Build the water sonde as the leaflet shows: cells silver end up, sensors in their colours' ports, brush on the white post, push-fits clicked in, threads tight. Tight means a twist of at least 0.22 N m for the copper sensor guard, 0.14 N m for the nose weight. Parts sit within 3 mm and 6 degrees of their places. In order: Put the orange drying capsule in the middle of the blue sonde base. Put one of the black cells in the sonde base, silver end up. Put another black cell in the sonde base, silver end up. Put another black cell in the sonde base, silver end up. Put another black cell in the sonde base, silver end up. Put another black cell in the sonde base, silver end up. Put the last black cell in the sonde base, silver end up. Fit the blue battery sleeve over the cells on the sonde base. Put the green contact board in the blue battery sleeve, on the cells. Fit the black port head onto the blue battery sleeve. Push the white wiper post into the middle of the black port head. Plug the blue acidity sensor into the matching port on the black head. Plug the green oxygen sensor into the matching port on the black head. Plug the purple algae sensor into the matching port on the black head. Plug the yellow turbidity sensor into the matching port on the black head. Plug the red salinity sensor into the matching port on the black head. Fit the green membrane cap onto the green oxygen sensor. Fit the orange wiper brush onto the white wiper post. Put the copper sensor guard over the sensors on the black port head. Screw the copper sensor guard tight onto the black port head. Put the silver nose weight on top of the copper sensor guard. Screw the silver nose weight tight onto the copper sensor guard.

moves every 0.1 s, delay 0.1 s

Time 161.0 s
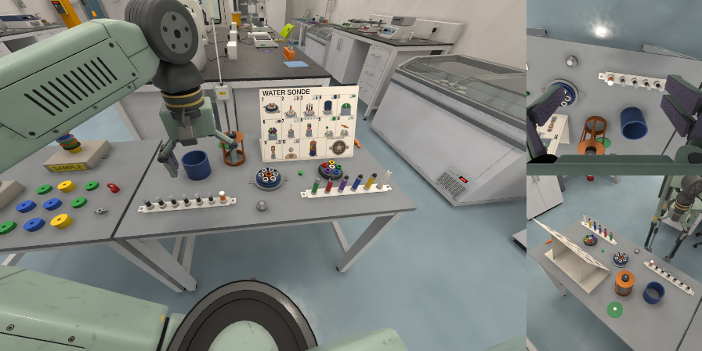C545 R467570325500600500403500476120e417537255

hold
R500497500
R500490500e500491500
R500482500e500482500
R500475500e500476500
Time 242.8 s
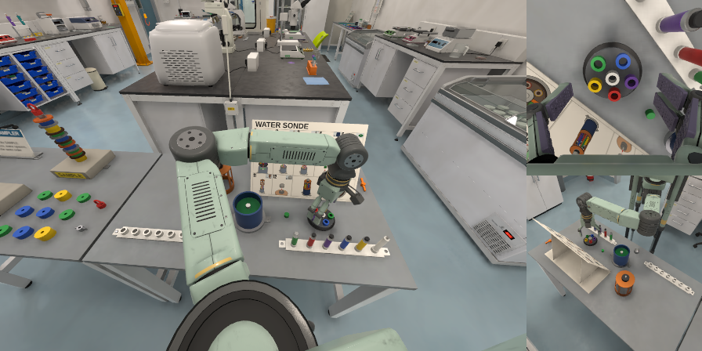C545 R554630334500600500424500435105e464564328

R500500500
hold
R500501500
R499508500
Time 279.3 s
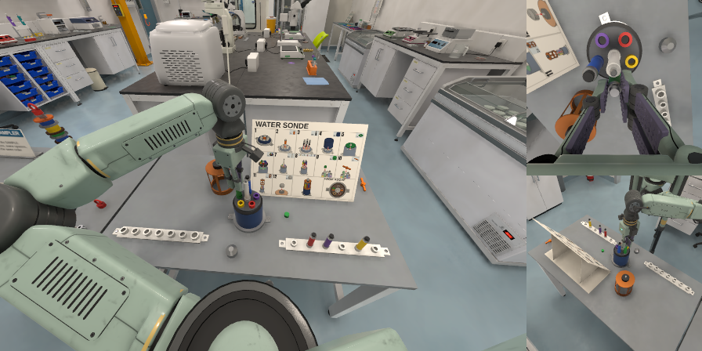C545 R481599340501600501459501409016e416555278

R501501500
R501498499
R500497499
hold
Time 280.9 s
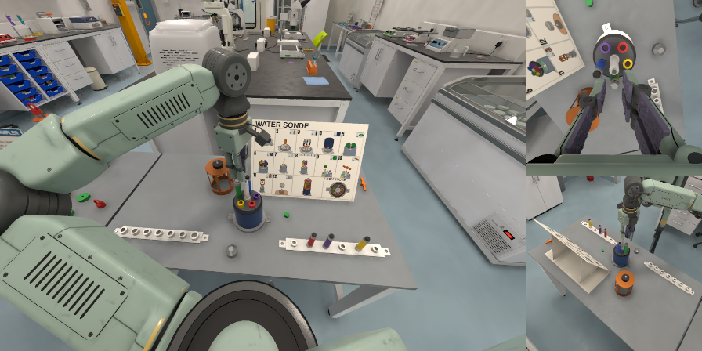C545 R492583334500600501459501409022e421545280

R549507480
R548518479499500500508
R546524480e515506531
R547527480e518509535
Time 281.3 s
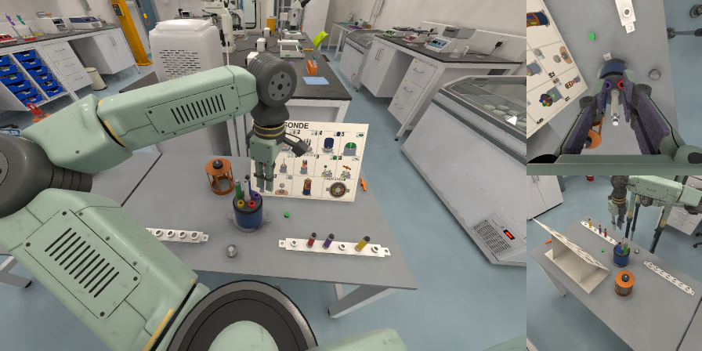C545 R509589327499600500459500409026e428542290

R546528481e521513538
R546527480e526513539
R546526480e529507536
R546527480e535510538
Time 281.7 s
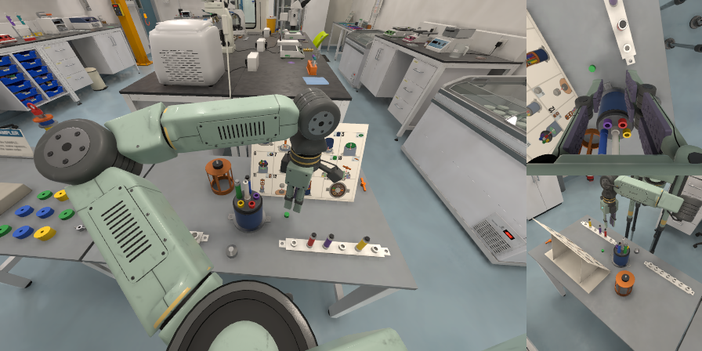C545 R530602318500600500459500409030e439546306

R545527481e539515539
R546528481e543512536
R543526482e544502527
R535524485e537502520
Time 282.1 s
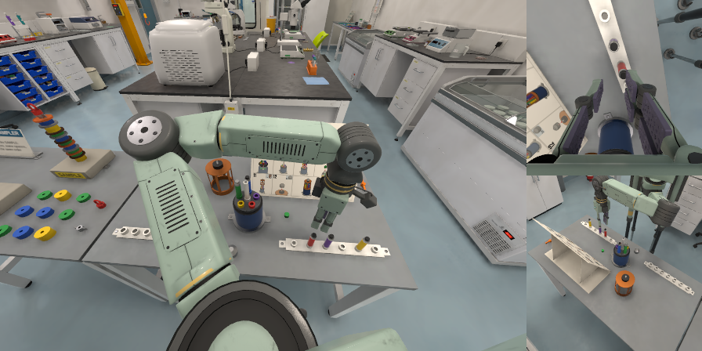C545 R546612311499600500459500409030e457549320

R522522491
R510516497
hold
R500501500
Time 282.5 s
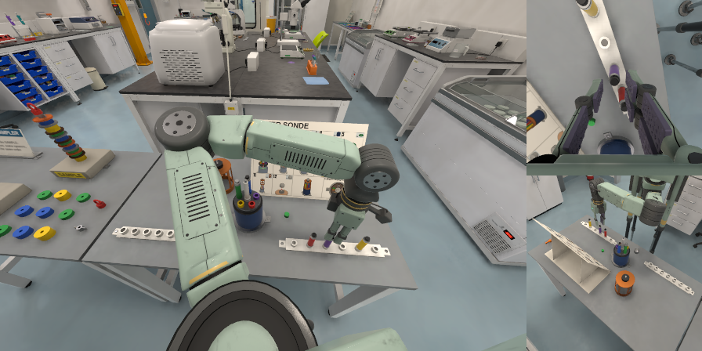C545 R553619308500600500458500409030e464551324

hold
hold
R499507500
R499514500
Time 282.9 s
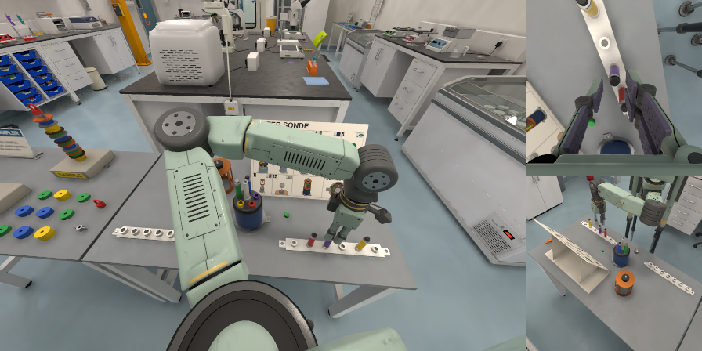C545 R552619309500600500459500409030e463551324

R499518500
R500515500
R500511500
R500506500
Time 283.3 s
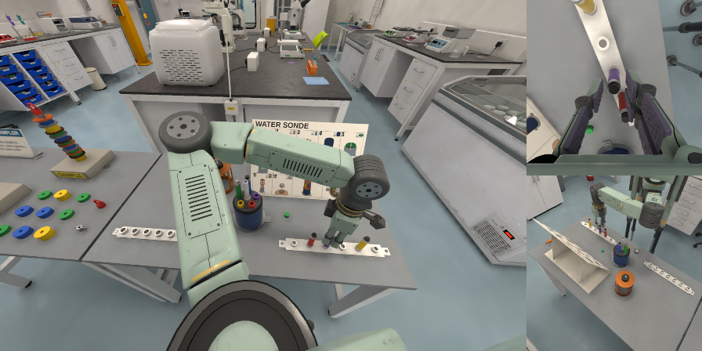C545 R552626308500600500458500409030e464554325

hold
hold
R500500501500500500470
hold
hold
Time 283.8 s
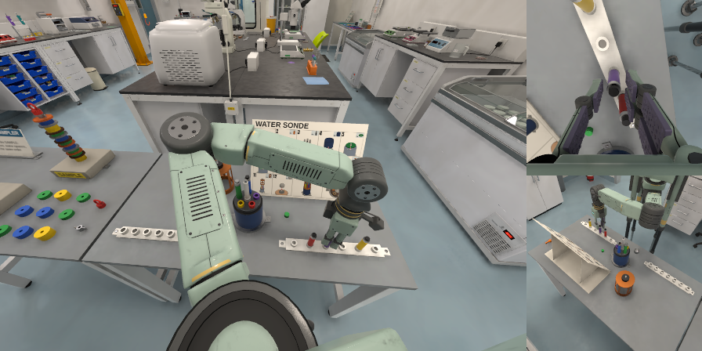C545 R552626309500600500458500409025e464554325

hold
hold
hold
hold
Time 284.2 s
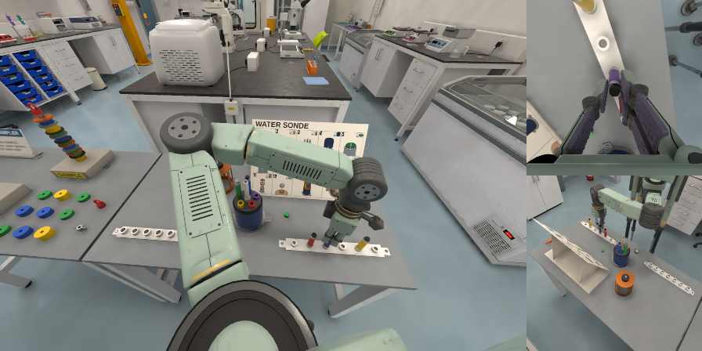C545 R552626309500600500458500409016e464554325

hold
R500498500
R500490499
R500478500
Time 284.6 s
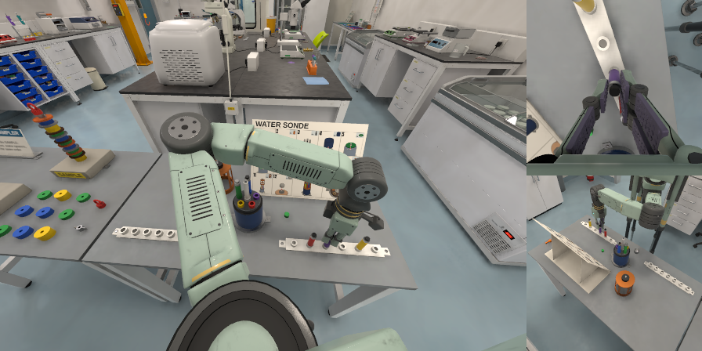C545 R552626309500600500458500409016e464553325

R500463500
R498453501
R492456503500497500500e491490492
R483465508500493500500e483506494
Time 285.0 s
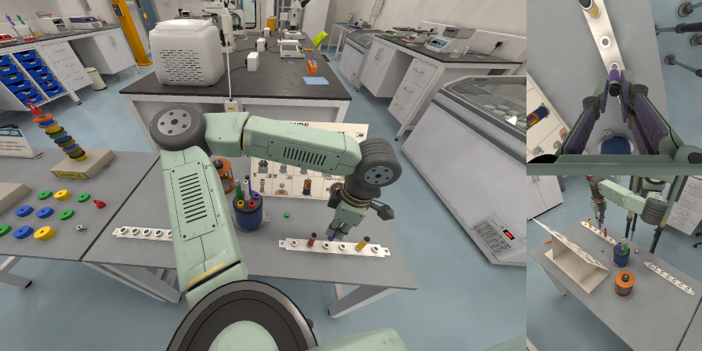C545 R552610309501600500459500409016e461548321

R469477516500489501500e470512489
R458485523500485501500
R451488525500482501500
R450489525500481500500e456495464
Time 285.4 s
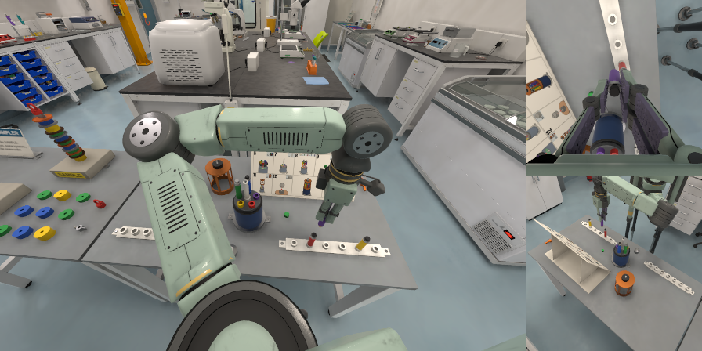C545 R538600316501600500475500403016e446551314

R450488525500481501500e460494463
R450488526500481501500e466497465
R450488526500481501500
R451489525500482500500
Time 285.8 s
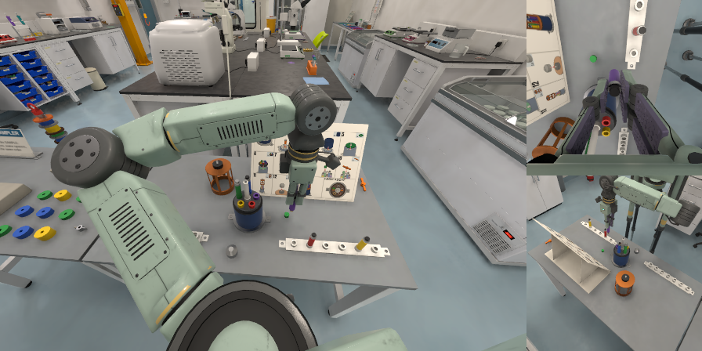C545 R518596326501600500502500400016e431551299

R452489524500482500500
R456491522500484501500
R469499517500488501500
R481507511500493501500
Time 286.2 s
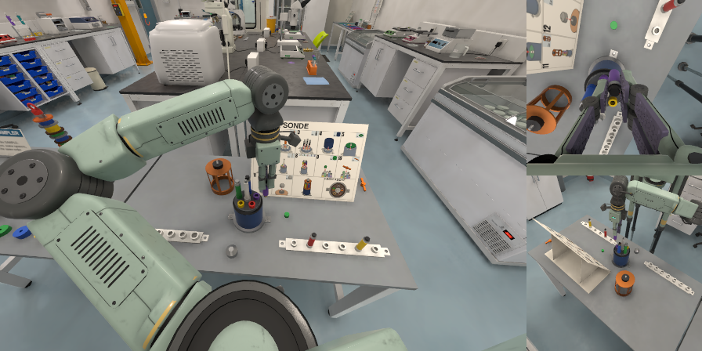C545 R498592337501600500528500404016e423552289

R492508505
hold
hold
hold
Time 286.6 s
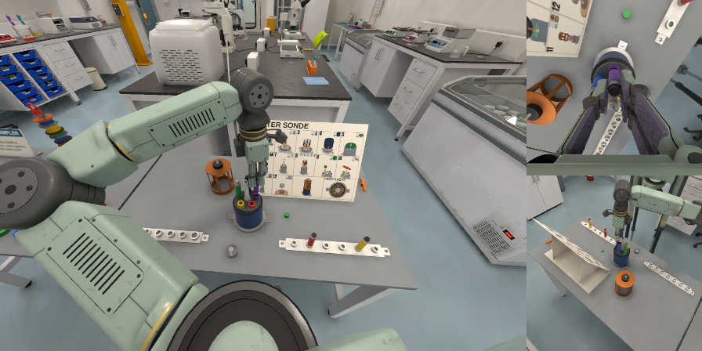C545 R495594338500600500530500405016e422553289

R500505500
R499509499
R499510499
R499507500
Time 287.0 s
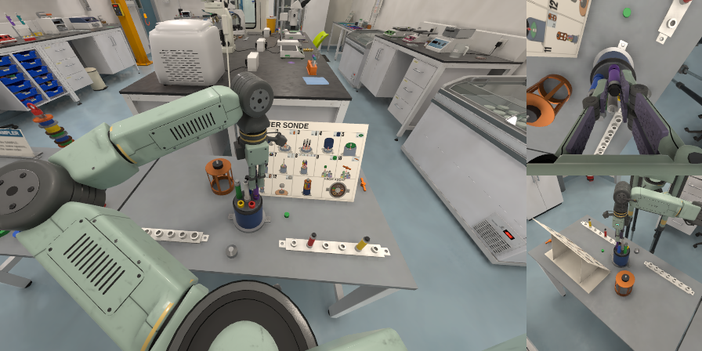C545 R495597338500600500530500404016e422554288

R500507500
R500508500500499500500
R500509500
R500510500
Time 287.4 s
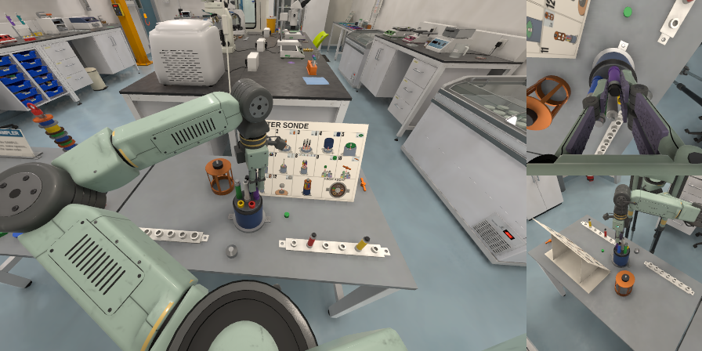C545 R495599338500600500530500405016e421555289

R500512500
R499514500
hold
R499513500
